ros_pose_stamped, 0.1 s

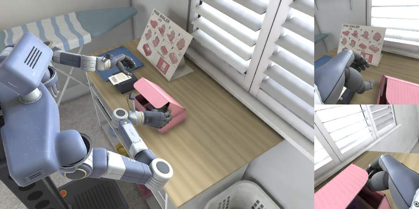R 535 -59 893, 85 30 -44, 41 -89 19, 0, tips 16 41 124, 21 54 126, 2 50 124, -12 42 119, -27 49 110. L 494 219 974, 57 -36 -74, -71 -66 -23, 37, tips 15 -21 124, 21 -73 125, 4 -73 125, -12 -74 121, -27 -76 109. Base. Camera 86 -719 1773, 35 60 -72, 86 -52 -1
right_pose: {position: {x: 0.5350, y: -0.0594, z: 0.8926}, orientation: {x: -0.818, y: -0.230, z: -0.526, w: 0.034}}
right_gripper: {position: 0.0000}
right_thumb: {thumb_x: 0.0156, thumb_y: 0.0406, thumb_z: 0.1237}
right_index: {index_x: 0.0206, index_y: 0.0540, index_z: 0.1257}
right_middle: {middle_x: 0.0018, middle_y: 0.0495, middle_z: 0.1238}
right_ring: {ring_x: -0.0118, ring_y: 0.0425, ring_z: 0.1189}
right_little: {little_x: -0.0272, little_y: 0.0492, little_z: 0.1096}
left_pose: {position: {x: 0.4941, y: 0.2192, z: 0.9739}, orientation: {x: 0.839, y: -0.410, z: 0.356, w: 0.038}}
left_gripper: {position: 0.0372}
left_thumb: {thumb_x: 0.0148, thumb_y: -0.0209, thumb_z: 0.1243}
left_index: {index_x: 0.0213, index_y: -0.0730, index_z: 0.1253}
left_middle: {middle_x: 0.0038, middle_y: -0.0732, middle_z: 0.1251}
left_ring: {ring_x: -0.0125, ring_y: -0.0736, ring_z: 0.1214}
left_little: {little_x: -0.0273, little_y: -0.0757, little_z: 0.1091}
base: {forward: 0.0000, left: 0.0000, turn_left: 0.000}

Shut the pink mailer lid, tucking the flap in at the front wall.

right_pose: {position: {x: 0.5361, y: -0.0584, z: 0.8876}, orientation: {x: -0.822, y: -0.236, z: -0.517, w: 0.034}}
right_thumb: {thumb_x: 0.0120, thumb_y: 0.0798, thumb_z: 0.0997}
right_index: {index_x: 0.0187, index_y: 0.0246, index_z: 0.1093}
right_middle: {middle_x: 0.0046, middle_y: 0.0400, middle_z: 0.1181}
right_ring: {ring_x: -0.0116, ring_y: 0.0430, ring_z: 0.1190}
right_little: {little_x: -0.0272, little_y: 0.0499, little_z: 0.1096}
left_pose: {position: {x: 0.5010, y: 0.2143, z: 0.9948}, orientation: {x: 0.835, y: -0.461, z: 0.296, w: 0.052}}
left_gripper: {position: 0.0470}
left_thumb: {thumb_x: 0.0148, thumb_y: -0.0135, thumb_z: 0.1243}
left_index: {index_x: 0.0213, index_y: -0.0799, index_z: 0.1253}
left_middle: {middle_x: 0.0038, middle_y: -0.0800, middle_z: 0.1251}
left_ring: {ring_x: -0.0125, ring_y: -0.0809, ring_z: 0.1214}
left_little: {little_x: -0.0273, little_y: -0.0821, little_z: 0.1091}
base: {forward: 0.0000, left: -0.0001, turn_left: 0.000}
